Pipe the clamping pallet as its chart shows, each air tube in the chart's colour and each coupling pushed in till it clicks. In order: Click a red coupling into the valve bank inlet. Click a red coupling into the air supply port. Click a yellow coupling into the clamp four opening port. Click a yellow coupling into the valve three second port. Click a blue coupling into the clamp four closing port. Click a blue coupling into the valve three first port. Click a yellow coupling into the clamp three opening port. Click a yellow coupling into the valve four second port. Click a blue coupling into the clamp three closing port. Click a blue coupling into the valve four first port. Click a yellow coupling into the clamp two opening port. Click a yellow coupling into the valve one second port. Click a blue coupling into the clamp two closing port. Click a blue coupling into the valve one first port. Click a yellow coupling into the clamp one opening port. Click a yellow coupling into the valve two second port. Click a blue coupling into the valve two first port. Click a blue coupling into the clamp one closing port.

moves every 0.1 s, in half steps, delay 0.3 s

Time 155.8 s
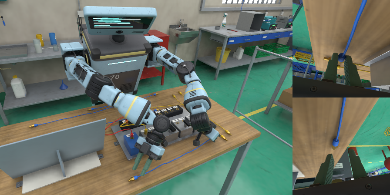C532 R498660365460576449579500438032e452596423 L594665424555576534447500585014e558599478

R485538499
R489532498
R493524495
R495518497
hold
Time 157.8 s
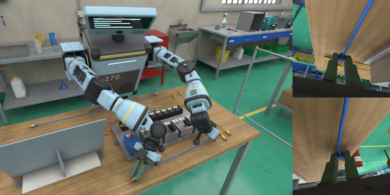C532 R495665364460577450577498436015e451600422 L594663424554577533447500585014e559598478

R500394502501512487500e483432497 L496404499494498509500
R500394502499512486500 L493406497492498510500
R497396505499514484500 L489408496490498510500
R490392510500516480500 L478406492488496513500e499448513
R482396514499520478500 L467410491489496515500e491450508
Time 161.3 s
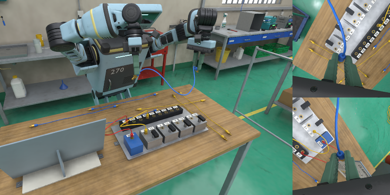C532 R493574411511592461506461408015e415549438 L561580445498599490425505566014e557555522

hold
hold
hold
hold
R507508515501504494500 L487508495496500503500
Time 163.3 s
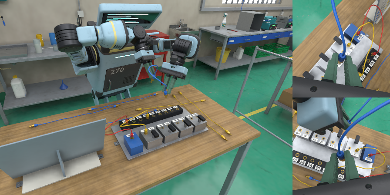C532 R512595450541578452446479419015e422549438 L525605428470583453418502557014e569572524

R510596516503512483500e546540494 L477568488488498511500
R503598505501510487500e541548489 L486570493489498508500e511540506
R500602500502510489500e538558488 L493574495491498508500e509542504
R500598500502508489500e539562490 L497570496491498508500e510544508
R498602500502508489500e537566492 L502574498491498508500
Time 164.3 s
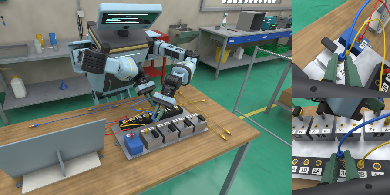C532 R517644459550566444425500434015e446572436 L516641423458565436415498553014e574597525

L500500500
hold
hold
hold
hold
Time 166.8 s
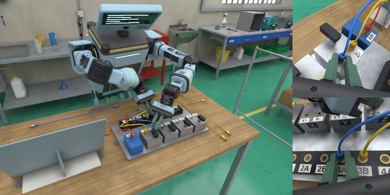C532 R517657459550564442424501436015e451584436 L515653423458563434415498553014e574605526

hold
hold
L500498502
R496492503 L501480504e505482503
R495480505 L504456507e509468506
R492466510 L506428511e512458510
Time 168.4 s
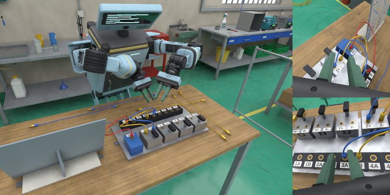C532 R512637465551564442424502435026e447571437 L519611429458563434415498552025e579583533

R493476508 L504448509
R498486502 L503472504
hold
hold
hold
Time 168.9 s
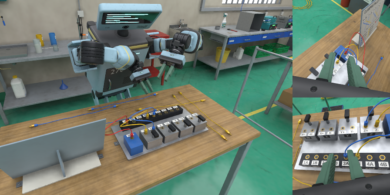C532 R510626468551564442424502435026e445563438 L521588432458563434415498552025e578572535

hold
L500500500 B502504505
B506510513
B509518522
B512525530
B514530536
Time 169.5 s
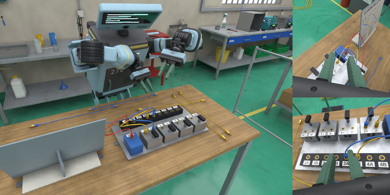C532 R510625468551564442424502435026e446563438 L522587433458563434415498552025e579572536

B516532540
B517534542
B516533542
B515530538
B513526533
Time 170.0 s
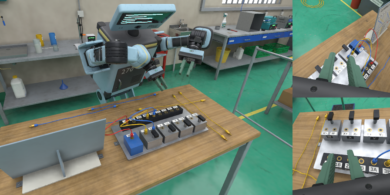C532 R535625478557564449432502427026e474563441 L551587445466563430409498542025e595572553

R496498499500500500500 B510521526
B507514518
B503507509
R496500499
hold
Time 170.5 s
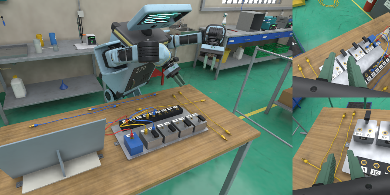C532 R562625494563564457442502418026e506563449 L583587462476563426404498529025e611572576

hold
hold
hold
hold
hold
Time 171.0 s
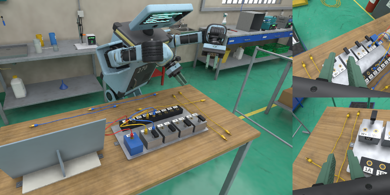C532 R564625496564564458443502418026e509563450 L585587464477563426404498528025e612572578

R506502491497494505500 L500506510504498501500
R515506483491488508500 L503514524510496500500
R523510473486482513500 L505522536516496501500
R528512466483476518500 L507528545521494502500
R529512463481474518500 L506532550521492502500
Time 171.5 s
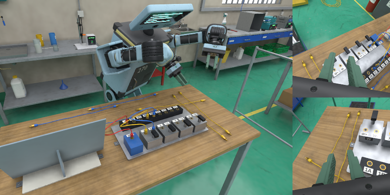C532 R565626495564565458445500416026e509563449 L585587465477564426404497527025e613572579

R529512465479474519500e481488490 L506532550521492502500
R528510468482474520500e485486497 L506530550523494501500
R526510468482474520500 L506528550523494501500
R524510468481474518500 L506528548523492501500
R524510468481472518500 L506528548523492501500
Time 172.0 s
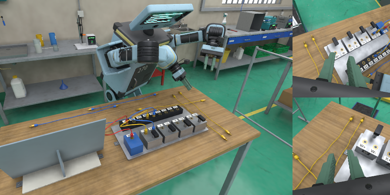C532 R572629486562568461465480409026e504562446 L587594477481575437402492520025e614570585

R524510470482472520500 L506530550523494501500
R522510471480474521500 L506530550521494502500
R523510473479474519500 L504528548521492502500
R522510471481474518500e502488508 L502528549523492501500
R521510471482474520500e504488509 L501528545523494501500
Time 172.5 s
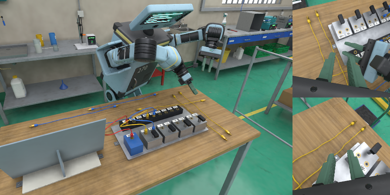C532 R579631478558573464494460409026e501560444 L589602490483586453402487512025e615569590

R521508473482474520500 L499528543523494501500
R521510473482474520500 L496530542523492501500
R521508473481472518500 L496530540523492501500
R519508474481472518500 L494528538521492502500
R521510473481474518500 L489530537521492502500
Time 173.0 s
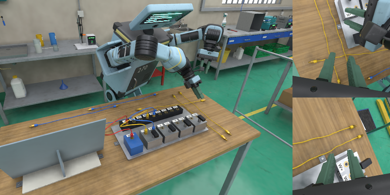C532 R585634470553577465524446419026e502558446 L589610503485594470401485502025e615569594

R521508471480474521500 L487530535523494501500e497492496
R521510471480474521500 L486530532523494503500
R521508471481474518500 L483528528521492502500
R521510471481474518500 L481532526523492501500
R521508471482474520500 L476530523523494501500
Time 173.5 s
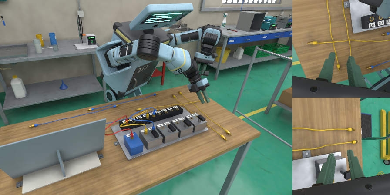C532 R590636463548580463553441439026e505558448 L587618513485598488402484492025e615568594

R523508473482472520500 L474530522521494502500
R522508471481472518500 L474530520521492502500
R522508469479474519500 L471532516523492501500
R524508468479474519500e516528501 L466532513523492501500
R524508468481474518500 L466530511521492502500
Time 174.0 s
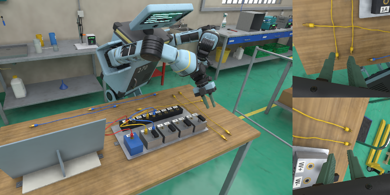C532 R596639455542582461576444466026e509560451 L581626520483598507403485482025e615569590

R524510466482474520500 L463530510521492502500
R528508466482474520500 L463530510521494502500
R528512466481474518500 L463532510521494504500
R527510464479472519500e520530506 L465532509521492504500
R528510466481472518500e517540503 L467534507521492502500e498512480
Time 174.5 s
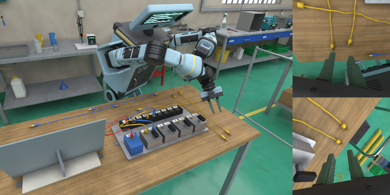C532 R602641446538581456590456496026e513566452 L572635524481595525405488472025e613571580

R527514464481474518500e520540508 L467536509523492501500e487516460
R524524468481474518500 L473540506523494501500
R518540478482474520500 L479550506521494502500
R512552487479474519500e516550507 L487554507521492502500
R505562495481474518500 L493556506519492502500
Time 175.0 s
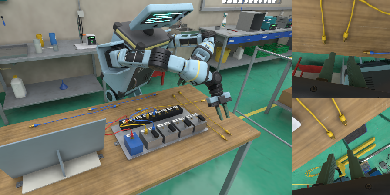C532 R610644436535580451594475525026e519574455 L563644527476588542407493463025e610576570

R501554496485478515500 L496550503515494501500
R502536498488484511500e503528504 L498536500510496500500
R500522502 L498518500
R498508500498498500500 L500506500502500500500
hold
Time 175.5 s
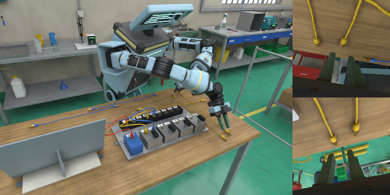C532 R612657432533577446587497548026e523586457 L560658528472578556410499457025e607587562

hold
R494514493500506500500 L494516509
R491528486500512500500 L487532517
R493536487500510500500 L490538519
R498530488500506500500 L493534514
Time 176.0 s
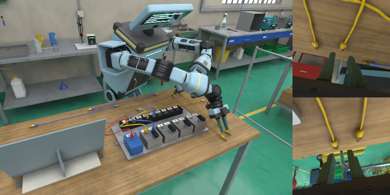C532 R612660432533576445586500552026e523588457 L560660528472577558410500456025e607589560

R500524492 L496526509
R501516496 L497520505
R500510498 L498510502
hold
hold
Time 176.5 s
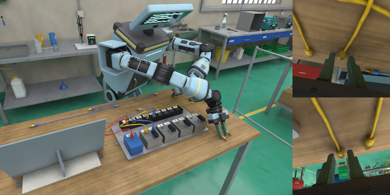C532 R611668429529577443589500545026e525594459 L557669532472576558410500456025e607593561

R500500500500500500475 L500500500500502500475
hold
hold
hold
hold
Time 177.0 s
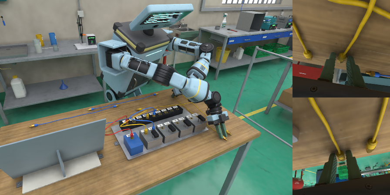C532 R611669429529577443589500546016e525595459 L557670533472577558410500457016e607594561

hold
R500476500504502499500 L505484495498500500500
R500450500505506497500 L511464492496500499500
R500420500509510494500 L516440487493500497500
R500404502511512494500 L517426484491500498500e505446515
R500390502513512493500 L521418481491502498500e504440518
R498392502513512493500 L521418483493502497500
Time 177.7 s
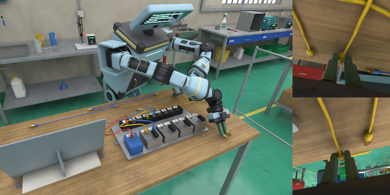C532 R611664429529577444590498544015e524592458 L558666531473578557410500457014e608592562

R498390502513514493500 L523418483493502497500
R495394505517516492500 L523418481491502496500
R492404512520518490500 L527420482491500496500
R488418519522522487500 L531424481489500496500
R483440524524524487500 L543430483487502497500
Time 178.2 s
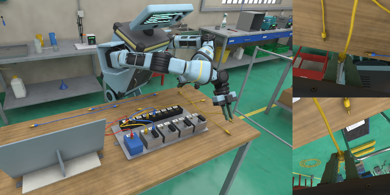C532 R611636430528581449594488532015e520577455 L564645527475582551409499458014e608578566

R481458526526526486500 L556436484485504495500
R481472526526526486500 L566450484482502494500e503468534
R481474526525524484500 L577462486478502492500
R479474529525524484500 L583472489478504492500
R482474530526524486500 L585480488478504492500
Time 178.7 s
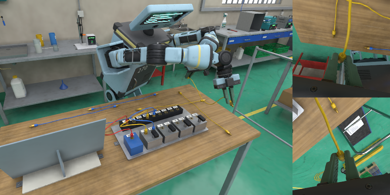C532 R607616435529588462596472509015e514567452 L574625522479589541409497460014e609567572

R487472533526524486500 L588484490478502490500
R491474537526524486500e480484492 L588484490476502491500
R495476542526524486500 L586484492476504491500
R497474544526524486500 L587484494476504491500
R502474549525524484500 L585482496474504491500e509502543
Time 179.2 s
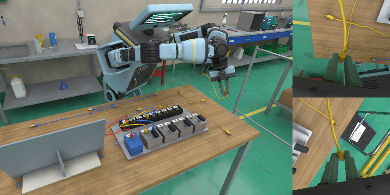C532 R602609443535590475589460479015e507563448 L596618518486596522407496463014e611565583

R505476554525524484500 L584482499472504492500e507500545
R510476557526524486500 L578482504471504490500
R512476559526524486500 L573482507471502490500
R517474564525524484500 L567478508471502490500
R520476567525524484500 L562480514471504490500
